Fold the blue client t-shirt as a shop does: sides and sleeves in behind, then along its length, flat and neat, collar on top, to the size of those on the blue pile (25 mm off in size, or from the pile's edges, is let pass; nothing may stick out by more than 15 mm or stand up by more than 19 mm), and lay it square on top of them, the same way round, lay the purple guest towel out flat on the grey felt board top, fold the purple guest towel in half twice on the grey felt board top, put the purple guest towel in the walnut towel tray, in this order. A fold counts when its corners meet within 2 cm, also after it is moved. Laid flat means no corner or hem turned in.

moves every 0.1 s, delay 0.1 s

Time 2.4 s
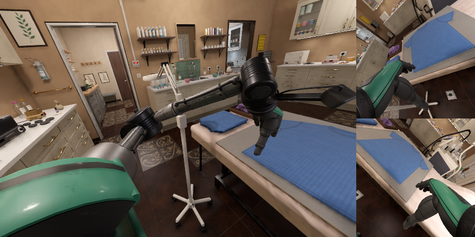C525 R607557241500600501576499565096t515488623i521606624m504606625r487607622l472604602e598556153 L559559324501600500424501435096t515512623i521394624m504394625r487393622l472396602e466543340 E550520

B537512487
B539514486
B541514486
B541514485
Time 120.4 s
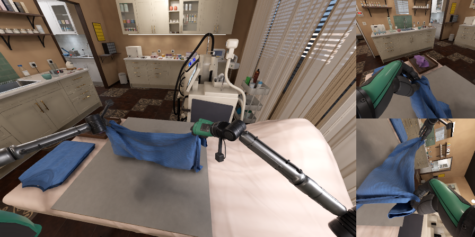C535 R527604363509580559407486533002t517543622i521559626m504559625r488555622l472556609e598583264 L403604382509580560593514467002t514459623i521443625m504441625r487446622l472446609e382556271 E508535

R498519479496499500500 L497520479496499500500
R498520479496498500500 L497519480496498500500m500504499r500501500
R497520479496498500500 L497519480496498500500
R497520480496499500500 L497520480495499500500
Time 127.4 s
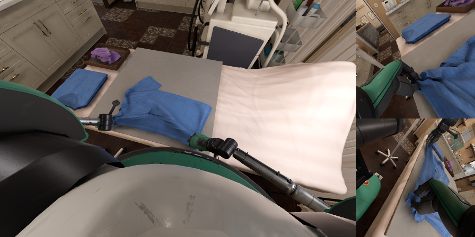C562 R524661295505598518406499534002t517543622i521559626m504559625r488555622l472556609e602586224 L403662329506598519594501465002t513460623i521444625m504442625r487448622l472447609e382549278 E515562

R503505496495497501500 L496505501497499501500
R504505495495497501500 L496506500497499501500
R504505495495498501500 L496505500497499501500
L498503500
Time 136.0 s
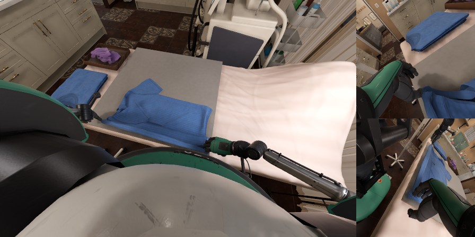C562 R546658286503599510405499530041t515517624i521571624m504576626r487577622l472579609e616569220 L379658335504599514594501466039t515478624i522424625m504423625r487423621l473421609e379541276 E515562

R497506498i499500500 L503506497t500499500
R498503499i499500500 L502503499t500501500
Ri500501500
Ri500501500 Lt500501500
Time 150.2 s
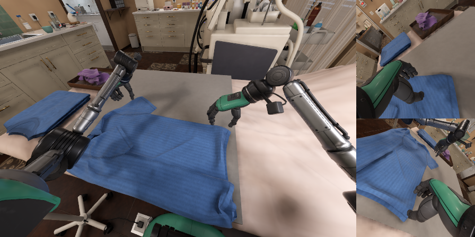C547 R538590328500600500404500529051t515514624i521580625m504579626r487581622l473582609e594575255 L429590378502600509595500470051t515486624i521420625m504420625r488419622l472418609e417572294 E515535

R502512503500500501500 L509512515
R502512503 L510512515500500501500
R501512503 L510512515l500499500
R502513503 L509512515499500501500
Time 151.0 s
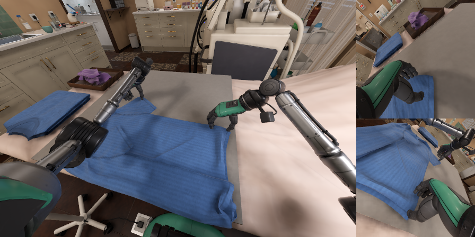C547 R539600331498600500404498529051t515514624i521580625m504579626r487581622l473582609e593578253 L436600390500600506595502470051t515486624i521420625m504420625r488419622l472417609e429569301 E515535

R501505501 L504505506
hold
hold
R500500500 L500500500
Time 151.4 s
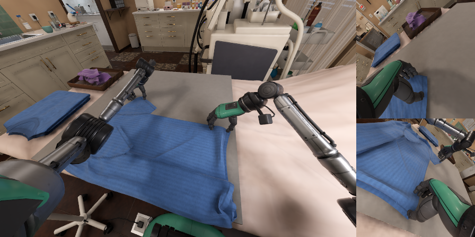C547 R540602331498600500404498529051t515514624i521580625m504579626r487581622l473582609e593578252 L438602392499600506595502470051t515486624i521420625m504420625r488419622l472417609e433568302 E515535

L500500500
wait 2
R500504499 L500503500
R500508499 L500508500
R500508500 L500508499
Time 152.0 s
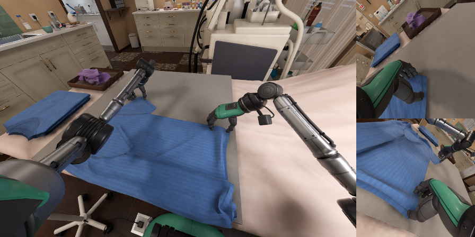C547 R540603331498600500404498529050t515514624i521580625m504579626r487581622l473582609e593578252 L438603393499600506595502470051t515486624i521420625m504420625r488419622l472417609e433568302 E515535

R500506500500500500500
hold
Rm500502500 L500501501
hold
Ri500499500m501502500 L500502501t499501500
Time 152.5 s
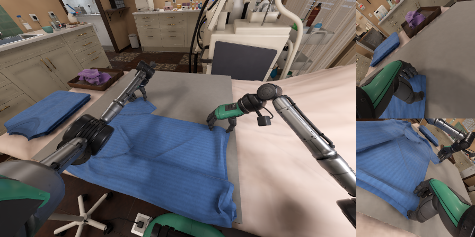C547 R540603332498600501404498529051t515514624i521580625m504579625r487581622l473582609e593579252 L438604393499600506595502470051t515486624i521420625m504420625r488419622l472417609e433569302 E515535

L500504501
hold
Rt500501500
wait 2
Rt500502500m499501500r500496500l500497500 Lt500499500i500501500r500503500l500504500
Rt501507500i500496500m499499500r500494500l500494500 Lt500494500i500503500m500502500r500506500l500506500
Rt501513499i500493499m500497500 Lt501489499i500505499m500503499
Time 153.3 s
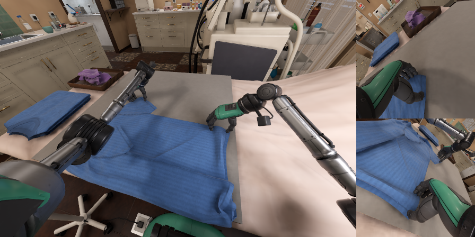C546 R540603332498600501404498529050t515514624i521579625m504579625r487578622l473580609e593579253 L438605393500600506595502470051t515486624i521421625m504420625r488421622l472420609e433568303 E515535

Rt501516498i500492499m500496500r500497500 Lr500504500l500503500
Rt501516498i500493499m500496500r500497500l500498500 Lt501488499i500505500m500504500r500503500l500503500
Rt501512499m500497500r500496500l500497500 Lt500493499r500503500l500503500
Rt501507499i500497500m500497500r500495500l500496500 Lm500503500r500503500l500503500
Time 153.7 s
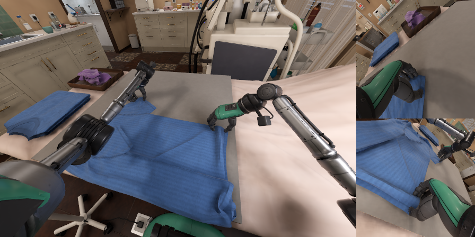C547 R540604332499600501404498529034t515524623i521572624m504575625r487573622l473575609e593579253 L438605393500600506595502470038t515478624i521427625m504424625r488427622l472425609e433569303 E515535

Rt500502500m500497500r500496500l500496500 Lt500497500m500503500r500504500l500504500
Ri500499500 Li500501500l500503500
Rt500500501i500501500m500499500r500501500l500501500 Lt500500501i500499500m500501500r500499500l500499500
Rt500496501i500502501r500504500l500504500 Lt500502500r500497500l500497500
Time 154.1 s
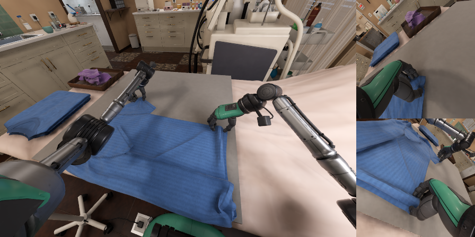C547 R540604332498600501404498529032t515525623i521570625m504573625r487569622l472571609e593579253 L438605393500600506595502470034t515477624i521428625m504427625r488431622l472429609e433569303 E515535

Rm500500501 Lt500503500r500496500l500496500
Rt500498501r500500499l500499500 Lt499500500r500501500l500501500
Rt500504500i500499500m500499500r500495500l500495500 Lt500495500i500502500m500501500r500504500l500504500
Rt501509498i500496499m500498499l500495500 Lt500490499i500505500m500502500
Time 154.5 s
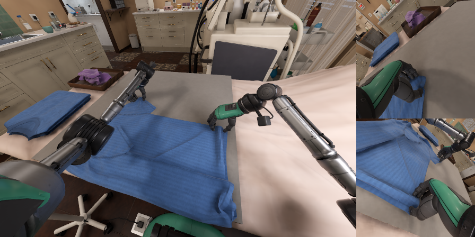C547 R540603332498600501404498529032t515524624i521571625m504572625r487571621l472573609e593579253 L438605393500600506595502470035t515477624i521427625m504427625r488429622l472426609e433569303 E515535

Lt501486498i500507499m500503500
Rt501511498i500495499m500497499l500498500 Li500506499m500503500r500502500l500502500
Rt501510498i500496499r500499500 Lm500503500r500503500l500503500
Rt501508498i500496499m500498500 L500503500t500498500m500503500r500503500l500504500
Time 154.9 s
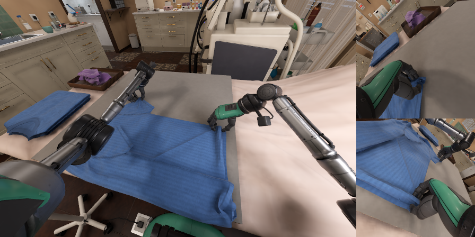C547 R540604332498600501404498529022t516532622i521568624m504570624r487567622l472569609e593579252 L438605393499600506595502470018t516465622i521434624m504430624r488432622l472430609e433569302 E515535

Rt500506499i500495500m500498500r500498500l500499500 Lt499501500r500503500
Ri500496500m500498500l500498500 Lt499503501i500499501
Rt500501501r500498500 Lt499504501r500502500l500501500
Ri500496499m500498500r500498500l500497500 Lt500503501
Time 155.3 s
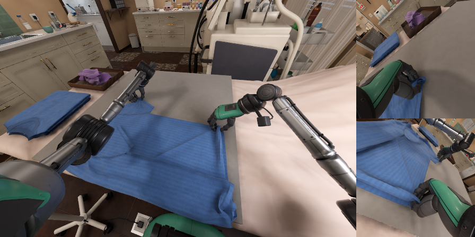C547 R539604332497600501404497529013t516538622i521566625m504567624r487565622l472567609e593579252 L438605393499600506595503470018t516466623i521434625m504431624r488436622l472434609e433569302 E515535

Rt500499501i500497500r500498500 Ll500501500
Rt500501500i500496500m500498501r500498500 Lt500499500i500502499m500502500
Rm500498500r500498500l500499500 Lt500495499i500504499m500503500r500501500l501501500
Rt500504499i500494499m500497500r500498500l500498500 Lt500493498i500505499m500504500
Rt500503499m500497499r500498500 Lt501493498i500505499l500501500
Rt500504499i500493499m500497500l500498500 Lt501494498m500504499r500501500l500502500
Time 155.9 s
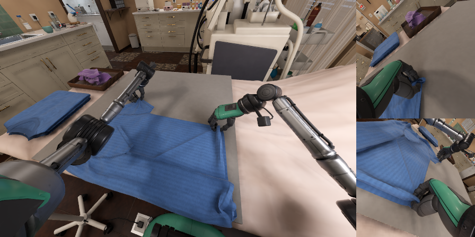C547 R539604332497600501404497529009t516540622i521564625m504565624r487562622l472564609e593579252 L438605393499600506595503470011t515462622i521438624m504433624r488437622l473435609e433569302 E515535

Rt500503499m500497500r500498500 Lm500503500
Rt500503499i500493498 Li500502500m500503500r500502500
Rt500503499m500497499r500498500l501498500
Rt500503499 Lt500497500l500501500
Li500502499m500502500r500501500
Li500503499m500503500r500501500l500502500
R502505500i500495499 Lt500496499r500502500
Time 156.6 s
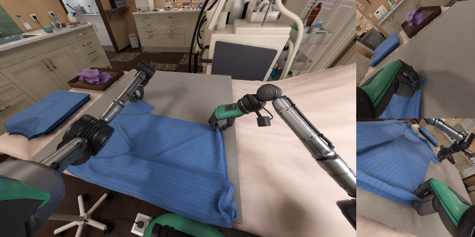C547 R539604332497600501404497529004t516543621i521561624m504562624r487558622l473560609e593579252 L438605393499600506595503470004t516458621i521441624m504436624r488440622l473438609e433569302 E515535

Lm500503500
Li500503500l500501500
Li500504499r500501500l500501500
Lt501496499m500502500l500501500
Rt500503499 Lr500501500l500501500
Lm500502500
Lt500495498i499504499r500501500l500501500
Lm500502500
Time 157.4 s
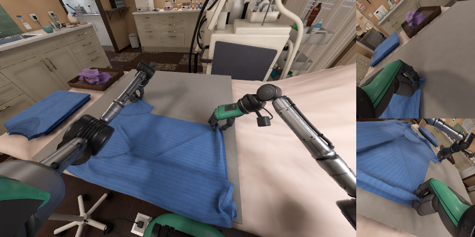C547 R539604332497600501404497529004t516543621i521561624m504562624r487558622l473560609e593579252 L438605393499600506595503470002t516457621i521441624m504439624r488443622l472441609e433569302 E515535

hold
Li500505499r500501500
hold
Lm500502500l500501500
Lt501495498
hold
Rm500498500 Lt501494498r500501500
hold
hold
Li500505498m500502499
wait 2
Lm500502500
hold
R502504500t500504499 L501501501
R502502500 L501500501
R503499500i500494498r500499500l500499500 L501496501
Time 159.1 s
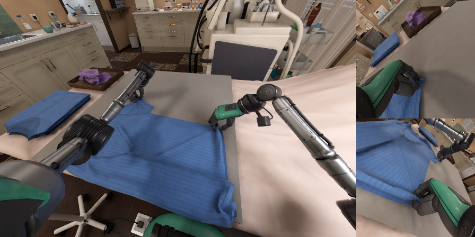C547 R539604332497600501404497529003t516543621i521561625m504562625r487558622l473560609e593579252 L438605393499600506595503470001t516457622i521442625m504441624r488444622l472442609e433569302 E515535

R503495501m500497499 L502493502
R502492504500501500500i499494499 L501490504
R501491505501501500500 L501490505501501500500l500501500
R501494505502501499500 L501493505504502500500
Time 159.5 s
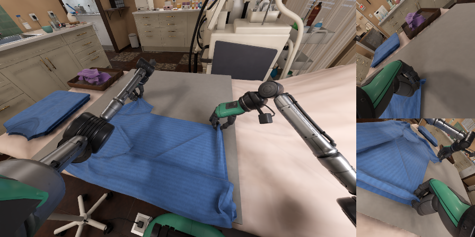C547 R540601332498600501405497530003t516543621i521560625m504561624r487557622l473559609e593578253 L438602394499600506595502470000t515457622i521442624m504441624r488444622l472442609e434567303 E515535

R502496505503502499500t501505498i500494498m500497499r500499500l500499500 L502497505506503499500
R502498507504503499500 L501499506507504498500
R503499509504503499500 L502499507508505498500
R502499510504502498500 L502498509508504499500
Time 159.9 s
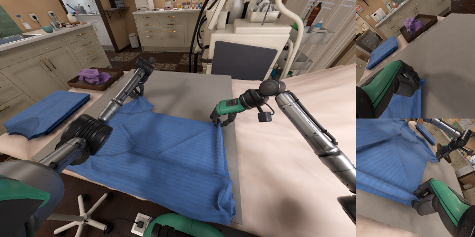C547 R541600335499600505406497533002t516543621i521559625m504560624r487557622l473559609e593578253 L439600396501599514594504466000t515457622i521442624m504441624r488444622l472443609e432568302 E515535

R503499511504502498500 L503499510507504499500
R503499512503503499500 L503499511507504499500
R503500513503503499500 L503499511507504499500
R503499512503502499500 L502499512506503499500
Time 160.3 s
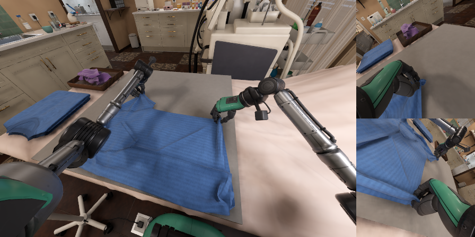C547 R542600340501600510407498536002t516543621i521559625m504560624r487557622l473558609e592577254 L441600401504597524592506461000t515457622i521442624m504441624r488444622l472443609e431570301 E515535

R503499512503502499500 L502499512505503499500
R503499512503502499500 L503499512505503499500
R503500512503502499500 L503500511506503499500
R503500512503501499500 L503500511506503499500e498498501
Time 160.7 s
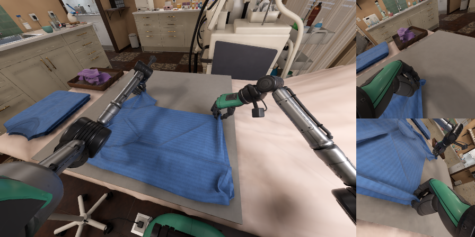C547 R543599346503599514408498539002t516543621i521559625m504560624r487557622l473558609e591576256 L442599406507595531590508457000t515457622i521442624m504441624r488444622l472443609e431570301 E515535

R503500513503501499500 L503500511505503499500
R503500513502502499500 L503499512505503499500
R503500512502502499500 L503500512504503499500
R503500511503502499500 L502500511504502499500
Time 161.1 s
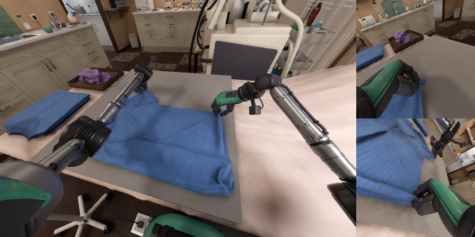C547 R545600351505598517409498541002t516543621i521559625m504560624r487557622l473558609e590575259 L443599411509592538588510454000t515457622i521442624m504442624r488444622l472443609e431569301 E515535

R503499510 L502500509504502499500
R502499508 L502499507
R501499506501501500500 L501499505502501500500
L500500503502501500500
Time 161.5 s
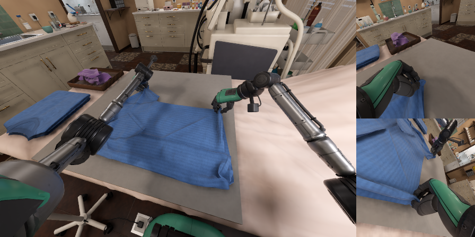C547 R546599355506598519409497542002t516543621i521559625m504560624r487557622l473558609e588574261 L444599415511590541587511452000t515457622i521442624m504442624r488444622l472443609e433568302 E515535

L500501501
hold
L500499500
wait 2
R500501500499499500500 L500501500
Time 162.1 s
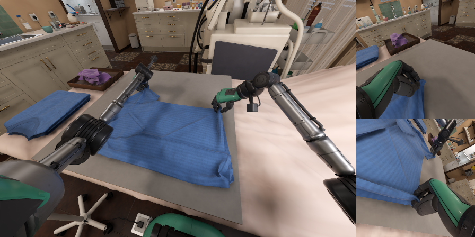C547 R546599356506598520410497543002t516543621i521559625m504560624r487557622l473558609e588574261 L444599416512590542587511452000t515457622i521442624m504442624r488444622l472443609e433568302 E515535

R501503500498498501500 L500502500499500500500
R501505501496498502500 L500505500498500500500
R501506501494497502500 L500507500498500501500
R500507501492496502500 L500508500497500501500
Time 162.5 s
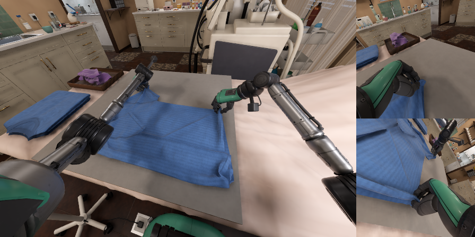C547 R546601356504599517409497541002t516543621i521559625m504560624r487557622l473558609e587573262 L444600416512590541587511452000t515457622i521442624m504442624r488444622l472443609e433568302 E515535

R500507501491495503500 L500507500497500501500
R501506501491495503500 L500505501497500501500
R501503501493496503500 L500504501497500501500
R501502500495498502500
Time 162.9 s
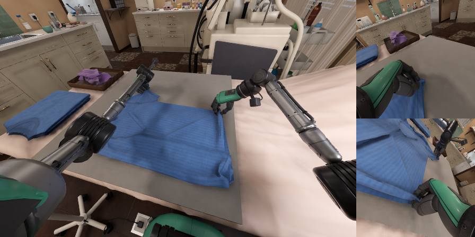C547 R546603356499600505406498535002t516543621i521559625m504560624r487557622l473558609e583569267 L444603416510592538587510451000t515457622i521442624m504442624r488445621l472443609e435567303 E515535

R501502500
R501502500 L499502500t501496499i500504499
Lt501497499
R502502499t500503500i500496499m501498500l500501500 L498502500t500499500i500503499m500500501l500499500
R503502499t500496501i500499499m501500500r500503500l500503500 L498502501t500504501i500501500m500499500r499496501l500497500
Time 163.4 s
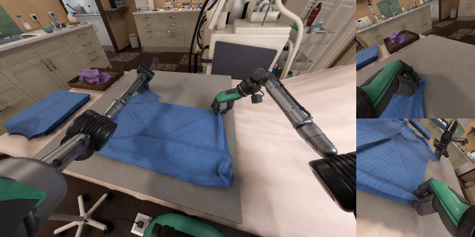C547 R546603356497600501406497533002t516543621i521559625m504560624r487557622l473558609e582568269 L444603416510593536587510451000t516457622i521442625m504442624r488445621l472443609e436566304 E515535

R504503499t499489503i500503501m500503501r500507500l500507500 L497502501t499510502i500496500m500496500r499492501l500493500
R504503499i500502501m500501501r500505500l500504500 L497502501t500508502i500497501m500498501r499493501l500495500
R504502499t499487502i500506501m500505501r500506500l500506500 L497501501t500510502i500493501m500495501r500488501l500493500
R504503499t499492501i500502500m500502500r500501500l500501500 L497501501t500504501i500498501m500499501r500491501l500498500
